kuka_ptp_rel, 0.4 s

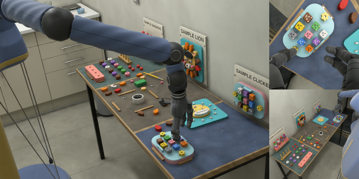R joints 84 100 -110 67 -62 15 39, 323 -1072 893, 9 4 -99, 93 35 10, 79, tips 0 -61 172, 15 41 169, -15 40 169. Torso joints 822. Base. Camera -619 -1881 1735, 59 67 -45, 71 -70 -11

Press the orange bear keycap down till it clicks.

PTP_REL {A1 -1.19, A2 2.36, A3 8.59, A4 3.90, A5 -10.17, A6 -7.16, A7 -0.25}
GRIP(60.0)
SET_thumb({thumb_x 0.0, thumb_y 5.8, thumb_z -1.3})
SET_base({forward 0.1, left 0.1, turn_left 0.06})
